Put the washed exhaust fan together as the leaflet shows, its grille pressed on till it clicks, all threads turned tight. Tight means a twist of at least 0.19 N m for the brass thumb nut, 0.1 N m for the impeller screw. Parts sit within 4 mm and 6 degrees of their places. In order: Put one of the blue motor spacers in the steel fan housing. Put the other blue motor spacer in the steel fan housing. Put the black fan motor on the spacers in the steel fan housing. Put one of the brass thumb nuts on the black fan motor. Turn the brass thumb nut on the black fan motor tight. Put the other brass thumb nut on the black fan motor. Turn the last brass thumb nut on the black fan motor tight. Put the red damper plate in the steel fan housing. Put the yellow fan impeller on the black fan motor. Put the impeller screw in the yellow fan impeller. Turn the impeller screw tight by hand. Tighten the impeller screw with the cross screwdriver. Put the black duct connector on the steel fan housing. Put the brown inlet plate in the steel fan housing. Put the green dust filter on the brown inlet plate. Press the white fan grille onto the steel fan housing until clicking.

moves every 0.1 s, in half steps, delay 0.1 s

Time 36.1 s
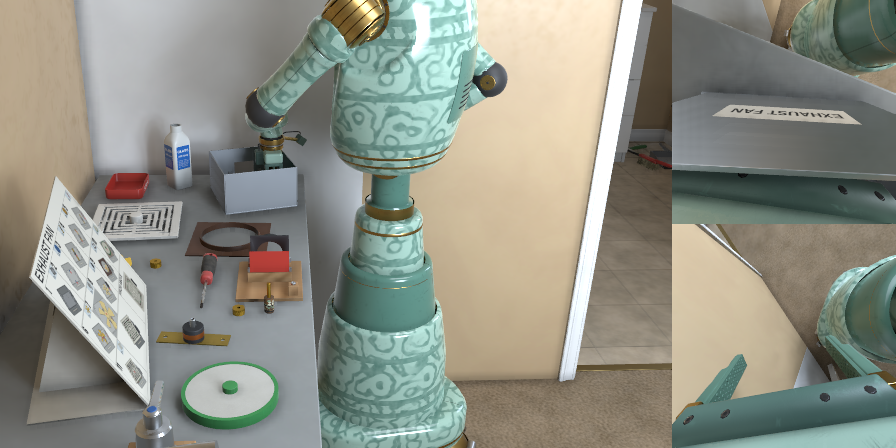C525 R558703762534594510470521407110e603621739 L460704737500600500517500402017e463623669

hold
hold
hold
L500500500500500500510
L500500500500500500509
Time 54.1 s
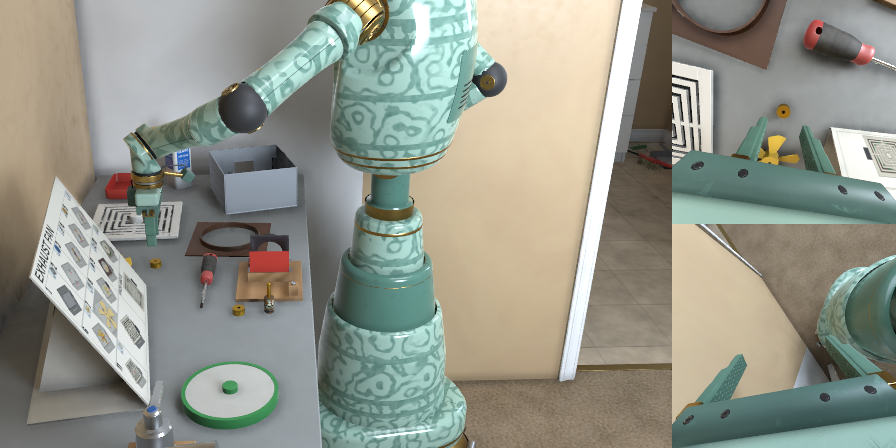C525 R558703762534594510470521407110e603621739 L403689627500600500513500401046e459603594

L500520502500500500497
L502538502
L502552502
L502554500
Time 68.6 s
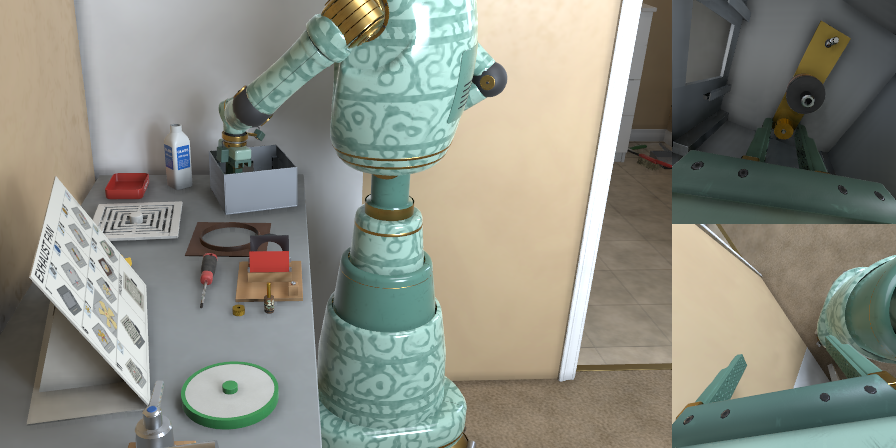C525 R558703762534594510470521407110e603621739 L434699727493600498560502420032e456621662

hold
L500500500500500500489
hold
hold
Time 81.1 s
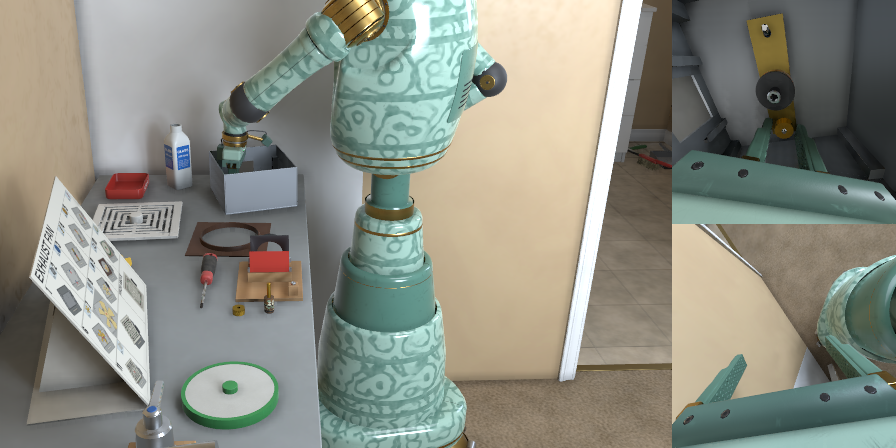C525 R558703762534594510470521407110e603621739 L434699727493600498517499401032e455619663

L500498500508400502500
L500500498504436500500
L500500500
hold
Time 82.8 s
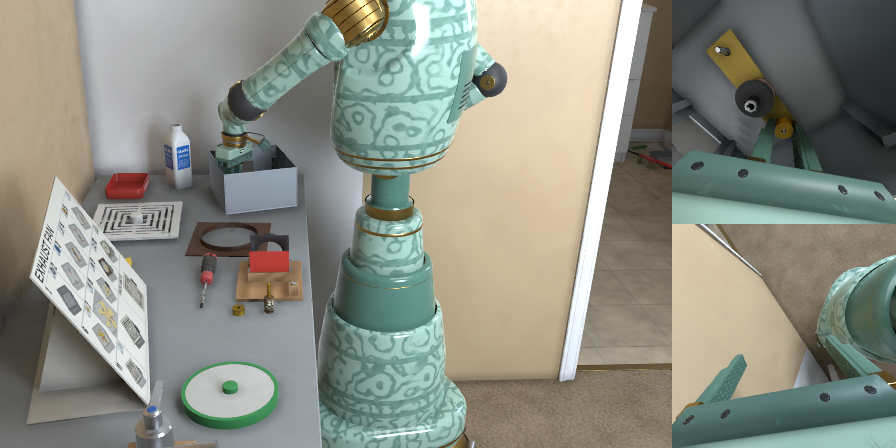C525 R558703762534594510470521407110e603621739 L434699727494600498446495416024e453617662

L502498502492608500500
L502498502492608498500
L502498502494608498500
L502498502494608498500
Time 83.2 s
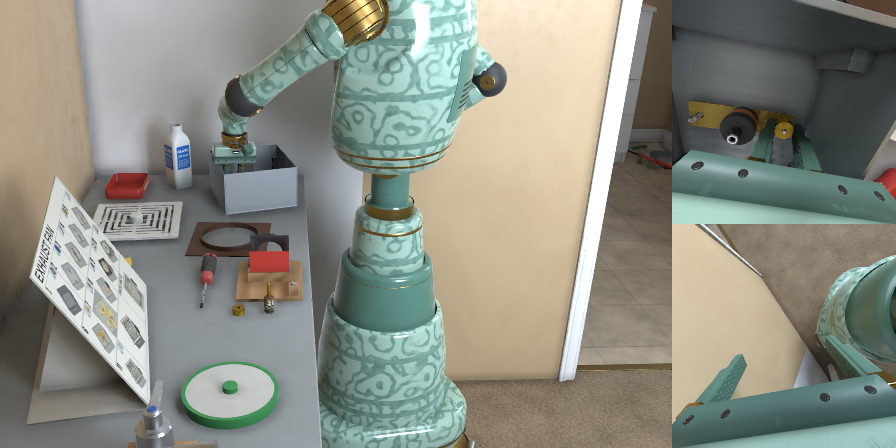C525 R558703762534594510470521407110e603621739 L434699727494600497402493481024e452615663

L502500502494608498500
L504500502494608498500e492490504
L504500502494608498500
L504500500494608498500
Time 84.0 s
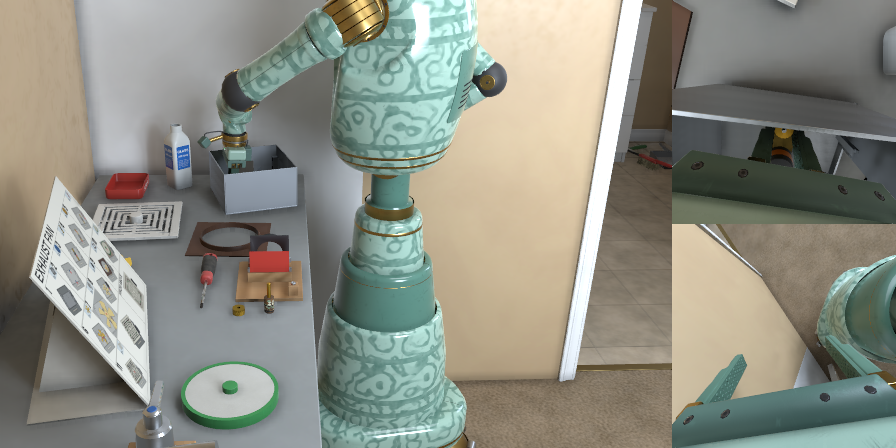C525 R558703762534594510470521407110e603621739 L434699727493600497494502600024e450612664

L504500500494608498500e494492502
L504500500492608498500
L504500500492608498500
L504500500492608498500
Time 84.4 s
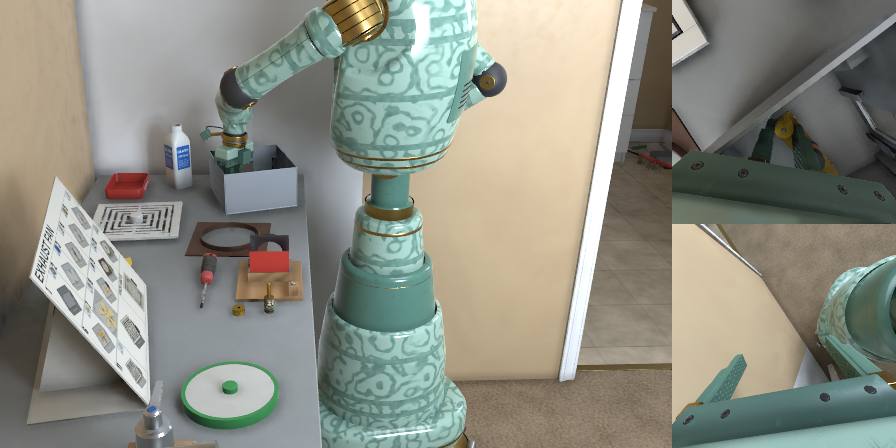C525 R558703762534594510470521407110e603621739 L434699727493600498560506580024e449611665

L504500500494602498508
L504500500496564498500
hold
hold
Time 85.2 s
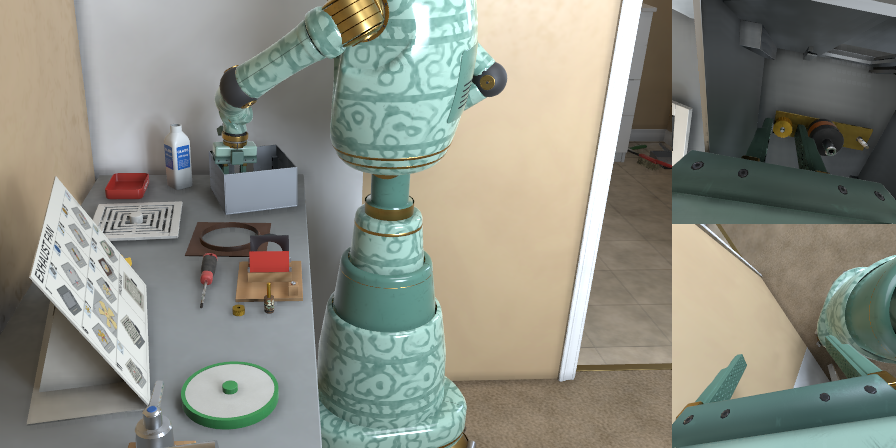C525 R558703762534594510470521407110e603621739 L434699727493600498593507537032e449611665

L498500500506392502500
L500500500506392502500
L500500498508392502500
L500498498508392502500
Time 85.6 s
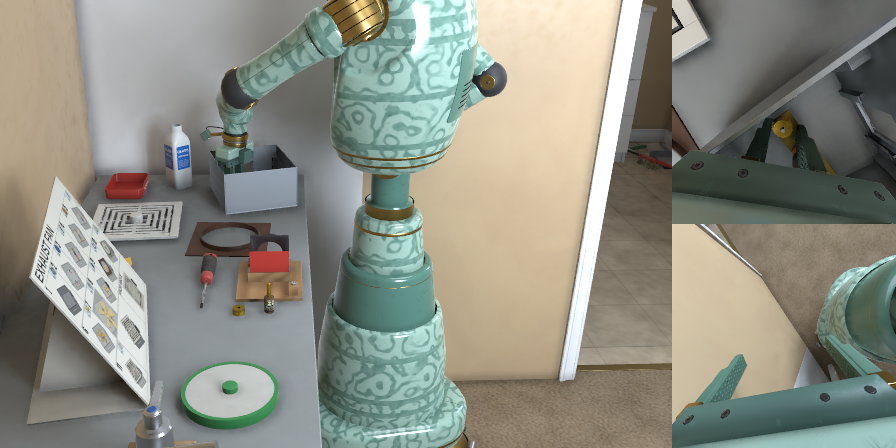C525 R558703762534594510470521407110e603621739 L434699727493600497530505595032e450612664

L500498500506392502500e500500500
L502500502506392502500
L500500502506392502500
L500500498506392502500
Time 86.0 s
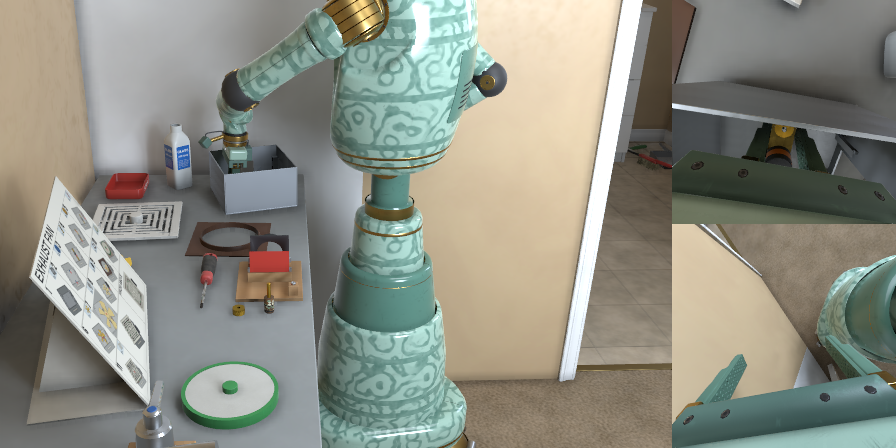C525 R558703762534594510470521407110e603621739 L434699727493600498461500592032e450613664

L500498498508392502500
L500498500508392502500e502502498
L500500500508392502500
L500500500506392502500
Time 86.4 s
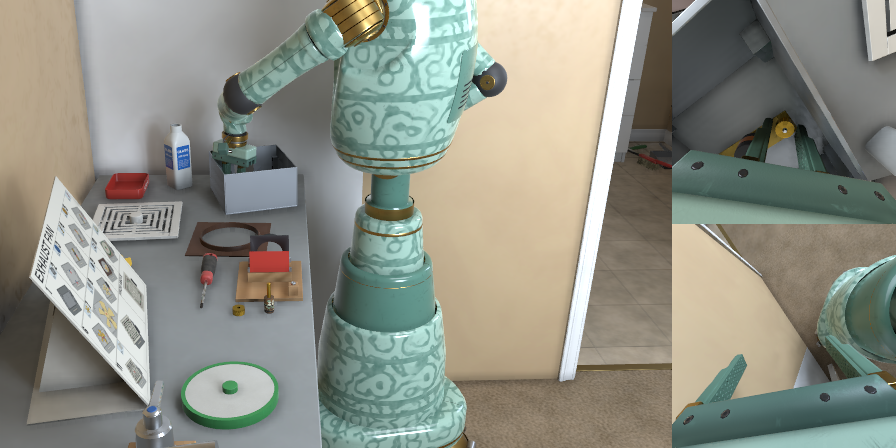C525 R558703762534594510470521407110e603621739 L434699727493600498407495536032e451614663

L502500500506392500500
L502498502508392500500
L500498500508392502500e502504498
L500500498506392502500
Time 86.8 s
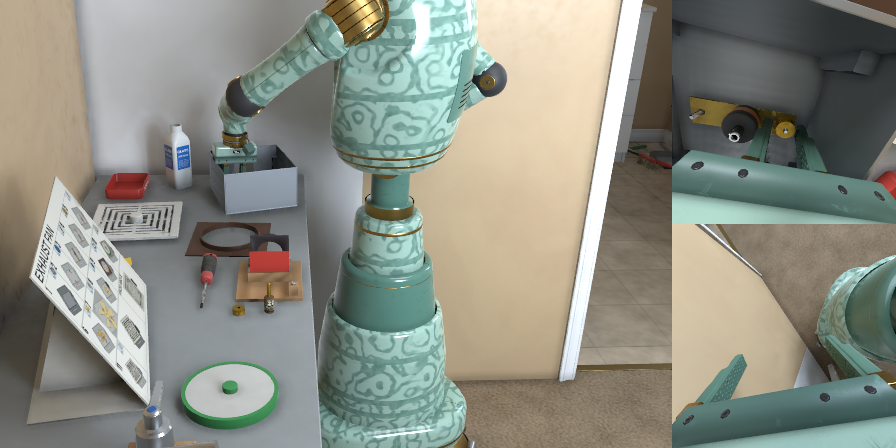C525 R558703762534594510470521407110e603621739 L434699727494600498409494458032e453616663

L500500500506392502500
L500500500508392502500
L500498500508392502500
L500500500506392502500e506508500
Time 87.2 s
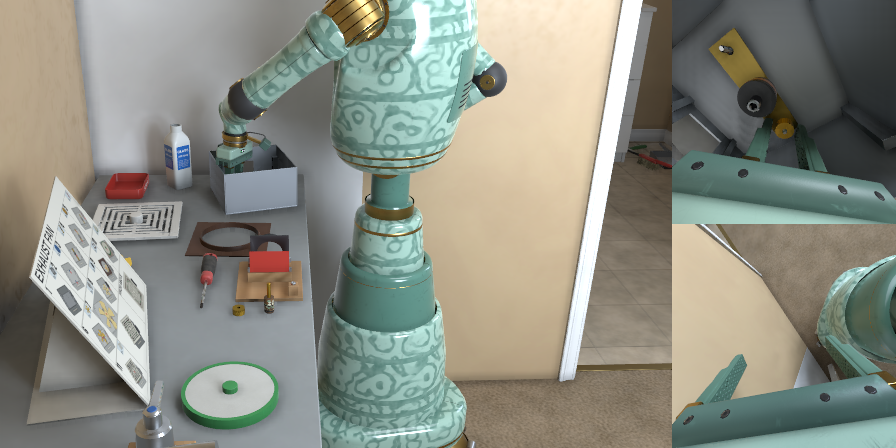C525 R558703762534594510470521407110e603621739 L434699727494600498467496406032e454617663

L500500500506392502500
L498498500508392502500
L500498500508398502500
L502500500504436502500
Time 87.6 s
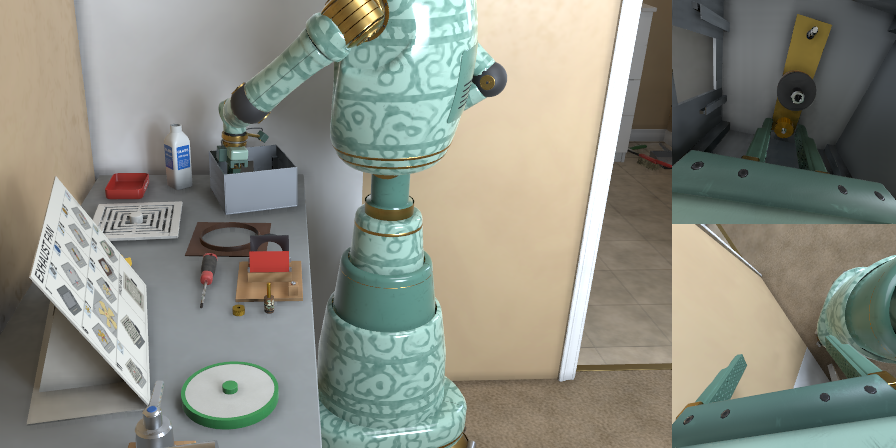C525 R558703762534594510470521407110e603621739 L434699727493600498545501411032e456620662

L500500500
hold
L500500500500500500489
hold
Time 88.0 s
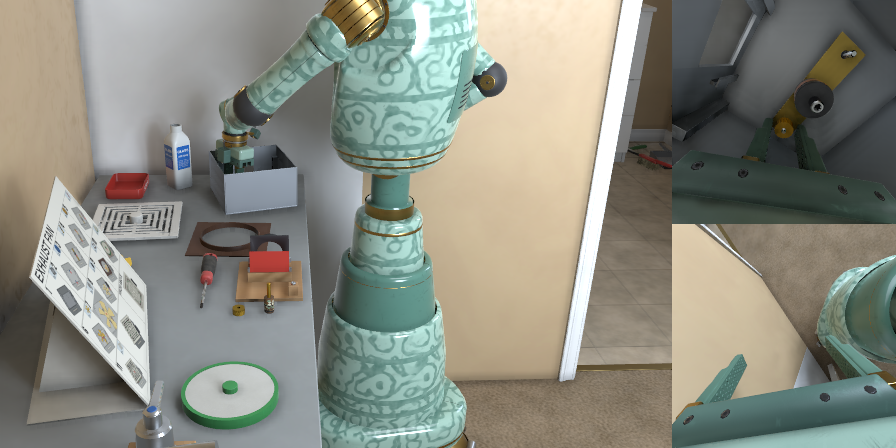C525 R558703762534594510470521407110e603621739 L434699727493600497568503427032e457621662

hold
hold
hold
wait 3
L500498500498546498500e490490500
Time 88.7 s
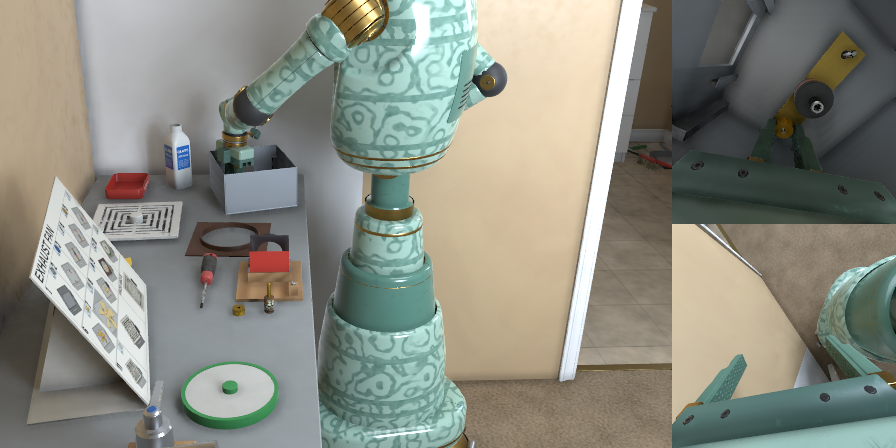C525 R558703762534594510470521407110e603621739 L434699727493600497568503427024e457621662

L500500500494590498500
L500500500492608498500
L500498500492608498500
L500498500492608498500
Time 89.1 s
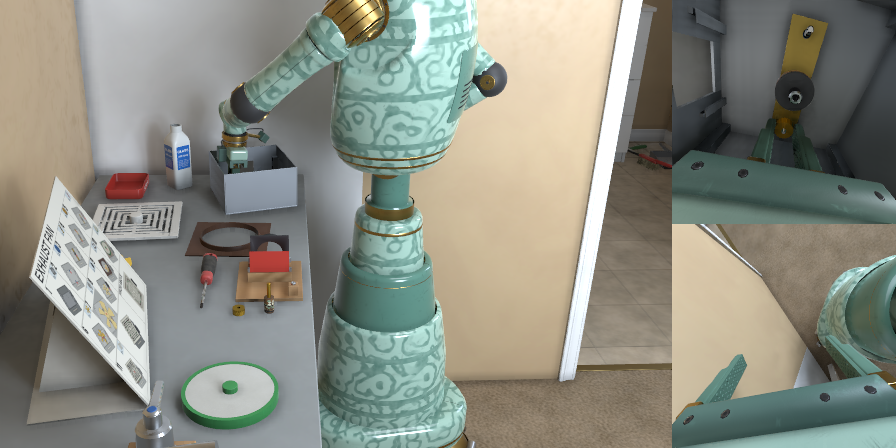C525 R558703762534594510470521407110e603621739 L434699727493600498523499403024e455619663

L500498500494608498500
L500498500494608498500e490486502
L500498500492610500500
L502498502492610500500
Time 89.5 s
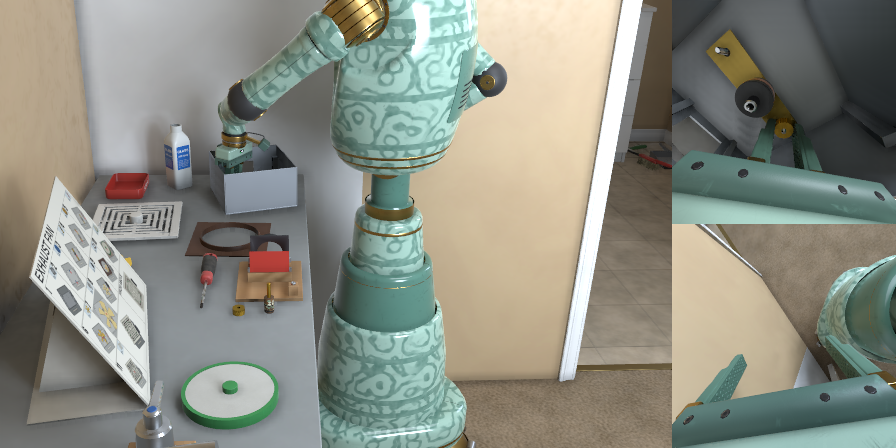C525 R558703762534594510470521407110e603621739 L434699727494600498446495416024e453617663

L502498502492608500500
L502498502492608498500
L502500502492610498500
L502500502494610498500
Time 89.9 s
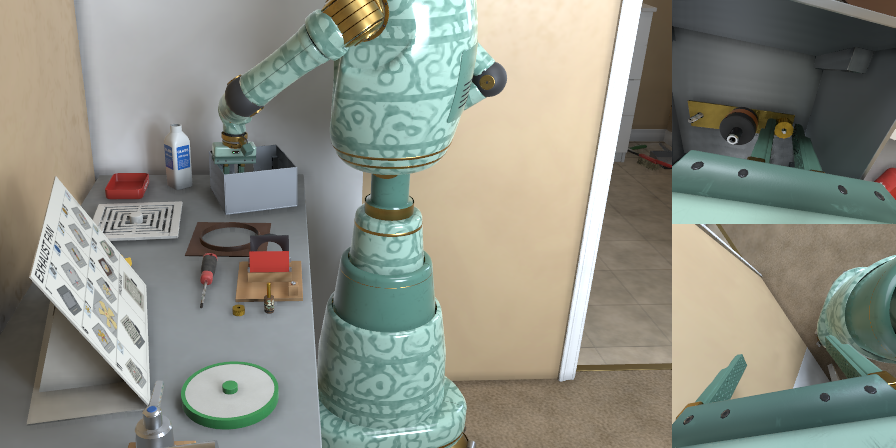C525 R558703762534594510470521407110e603621739 L434699727494600497402493481024e452615663

L502500502494608498500e492490500
L504500502494608498500
L504500502494610498500
L504498502494610498500
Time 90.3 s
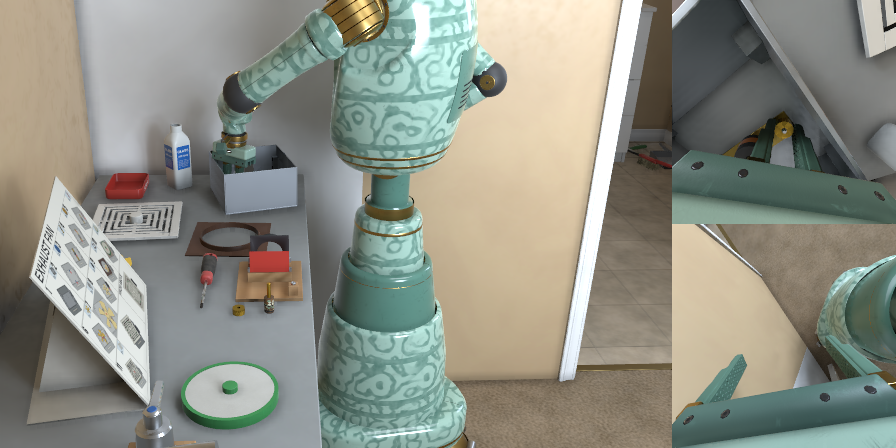C525 R558703762534594510470521407110e603621739 L434699727493600497418496558024e451614664

L504498500494610498500
L504498500492608498500
L504498500492608498500
L504500500492608498500e494490506
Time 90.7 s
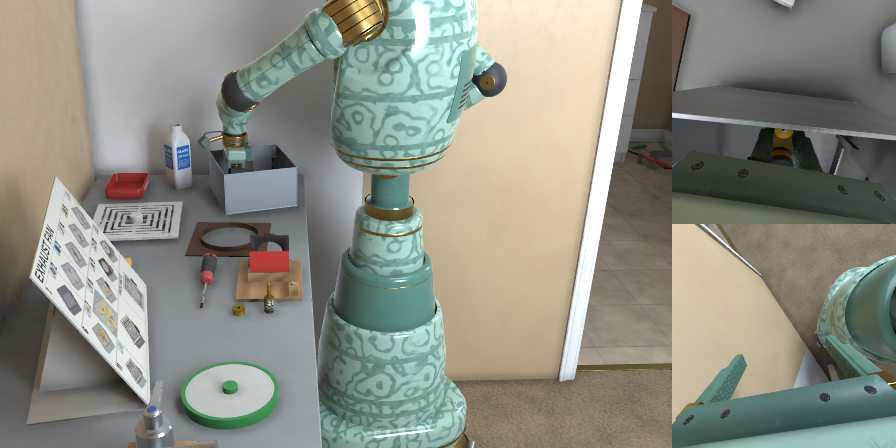C525 R558703762534594510470521407110e603621739 L434699727493600498486501599024e450613664

L504500500494602498500
L504500500496566498500
hold
hold
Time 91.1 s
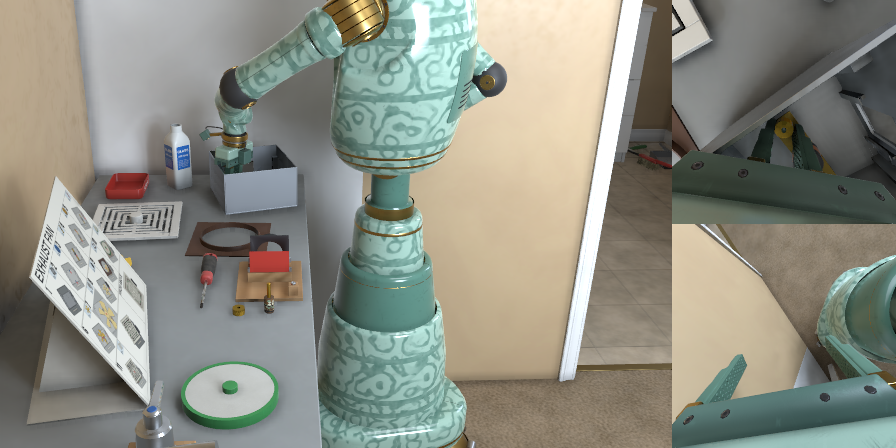C525 R558703762534594510470521407110e603621739 L434699727493600498552505585024e449611664

L504500500498500500490
hold
hold
hold
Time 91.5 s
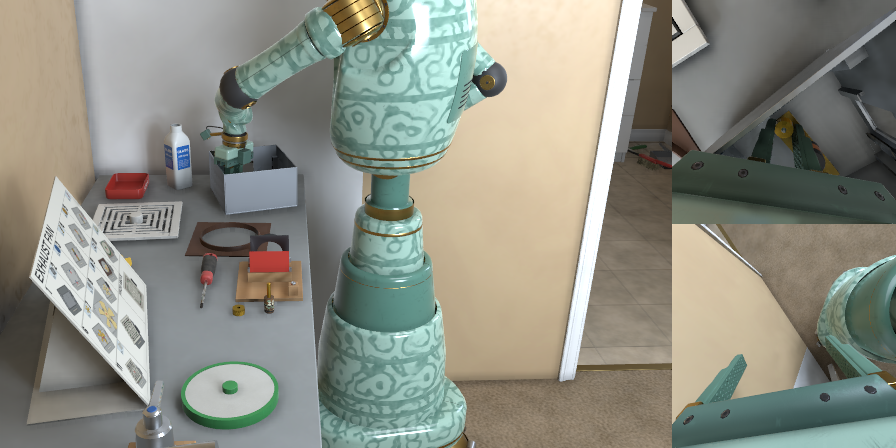C525 R558703762534594510470521407110e603621739 L434699727493600498552505585024e449611665

hold
L504498500498512498500
L504500500498526498500
L504500500498532500500
L504498500496532500500
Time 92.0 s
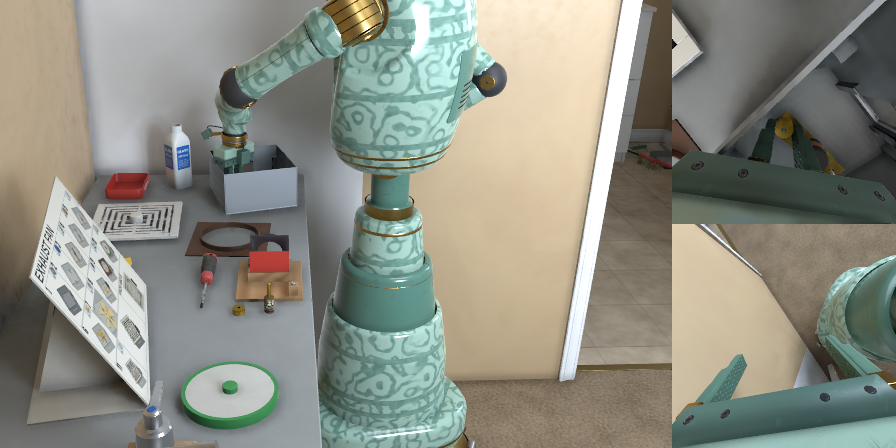C525 R558703762534594510470521407110e603621739 L434699727494600498562505578024e449611664

L504498500496532500500
L504500500496530500500
L504500500498520500500
hold
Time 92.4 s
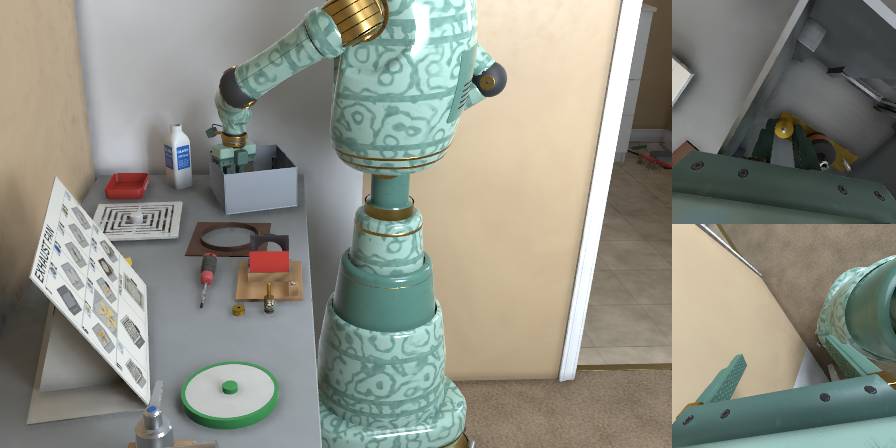C525 R558703762534594510470521407110e603621739 L434699727494600498579506561024e449611665

hold
hold
hold
L504498500498514500500
L504498500496528500500
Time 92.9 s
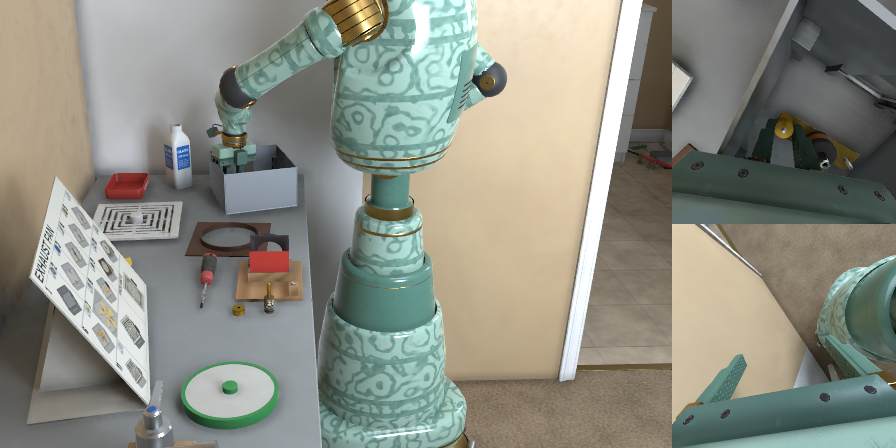C525 R558703762534594510470521407110e603621739 L434699727494600498580506560024e449611664

L504498500496534500500
L504498500496532500500
L504498500498520500500
hold
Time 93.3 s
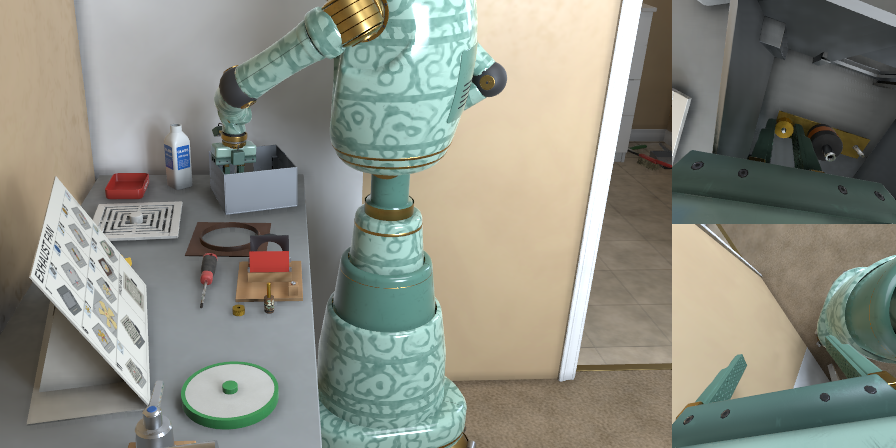C525 R558703762534594510470521407110e603621739 L434699727494600498592506540024e449611665

hold
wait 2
L504498500498512502500
L504498500498522502500
L504498500498516500500
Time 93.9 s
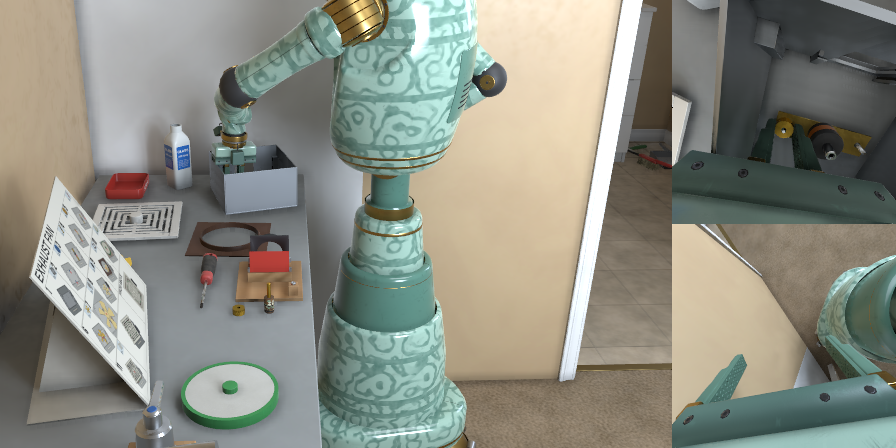C525 R558703762534594510470521407110e603621739 L434699727494600498593507536024e449611665

hold
hold
L504498500500502500500
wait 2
L502498500500500500510
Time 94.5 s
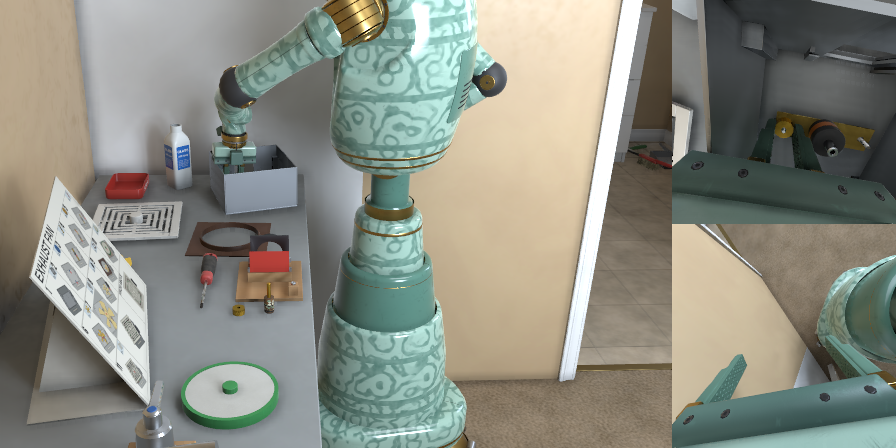C525 R558703762534594510470521407110e603621739 L434699727494600498595507529024e449611665

L500496500500500500509
L498480498
L498460498
L500428498e467458482
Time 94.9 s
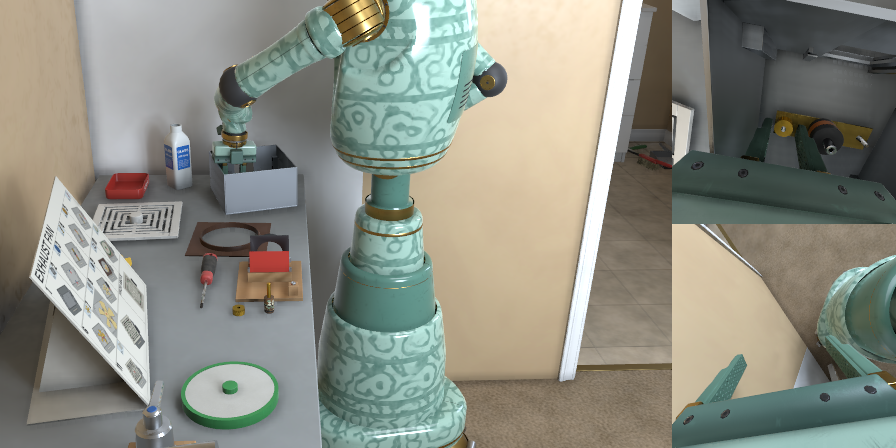C525 R558703762534594510470521407110e603621739 L434697727494600498595507529033e448610664

L502404496
L501394488500494500500
L501402472500488498503
L497424442500476498500
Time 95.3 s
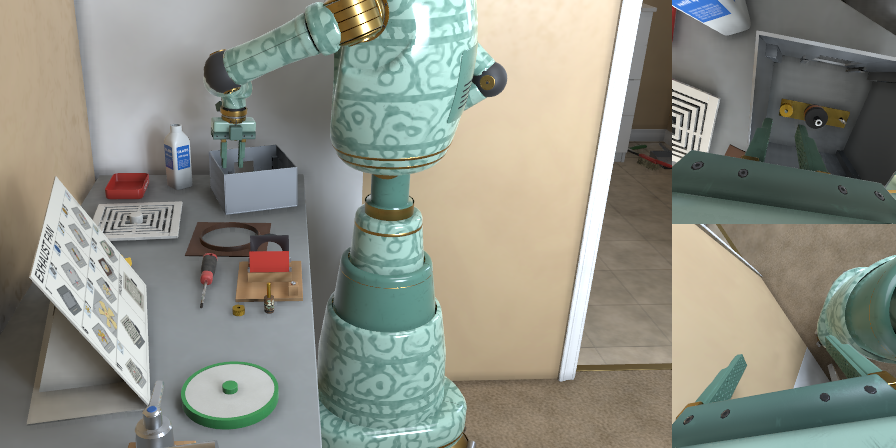C525 R558703762534594510470521407110e603621739 L434679726493600499595507530033e441600658

L494446414498466498503
L489464398498460498500
L485476393500460496504
L483480391500460496500
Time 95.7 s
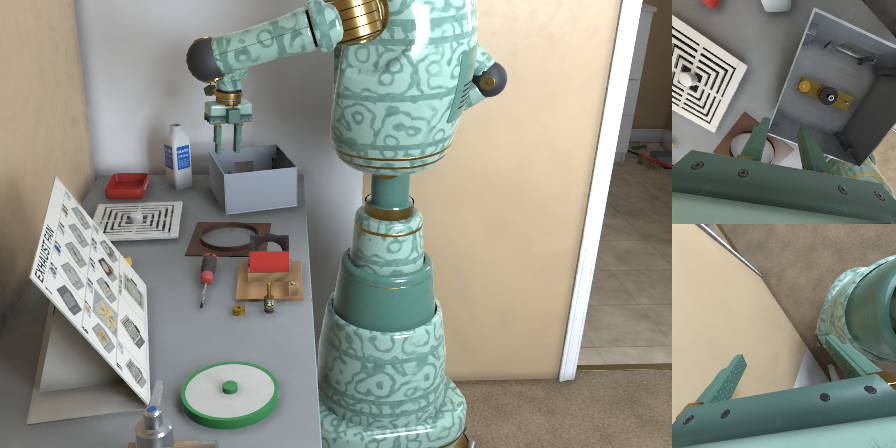C525 R558703762534594510470521407110e603621739 L432665708494600497584506553043e435590636

L481482391500460498500
L481490391500460498500
L483498393500460498503
L485510395500460498500
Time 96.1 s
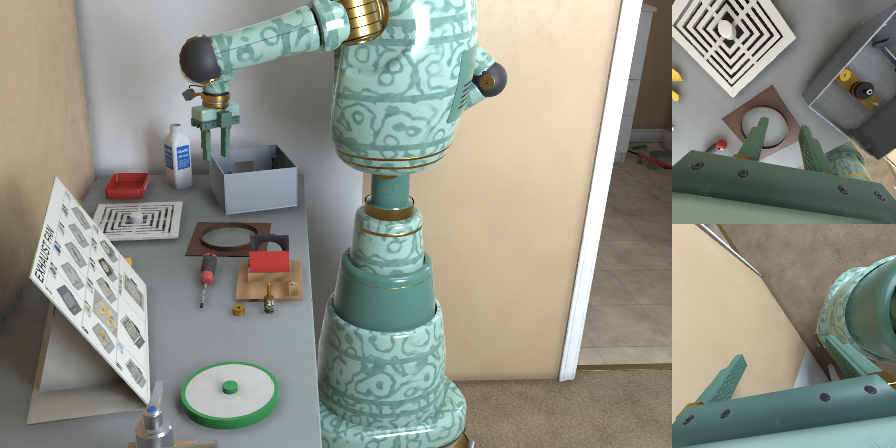C525 R558703762534594510470521407110e603621739 L428662687496600497568505573043e437586620

L485520399500460498500
L487528398500460500500
L489530398500462500500
L489532398500462500500
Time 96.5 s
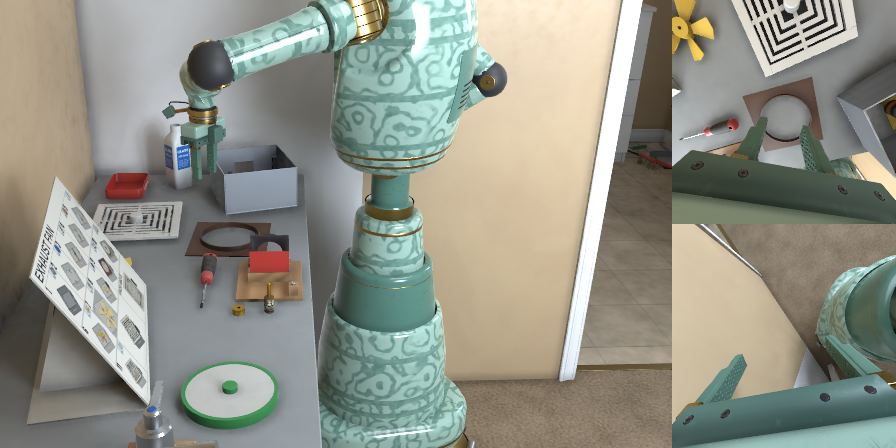C525 R558703762534594510470521407110e603621739 L425666665498600497544504590046e445585601

L489532398500460500500
L493532400500460500500
L499530402502462498500
L509528403502462500500
